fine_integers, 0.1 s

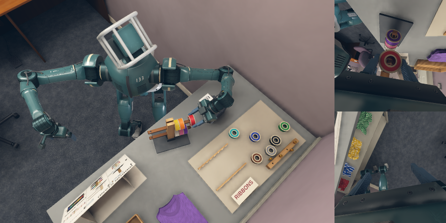R 432 -318 162, 0 0 -100, 0 -100 0, 110. L 301 351 190, 24 -67 -70, 94 34 0, 58. Base. Camera 747 260 1274, -41 -4 -91, -7 100 -1
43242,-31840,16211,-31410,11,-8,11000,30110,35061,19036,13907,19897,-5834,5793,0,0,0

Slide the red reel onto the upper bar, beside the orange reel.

43237,-31829,16202,-31406,16,-14,11000,30813,33081,19034,13893,19883,-5839,5100,-6,7,2
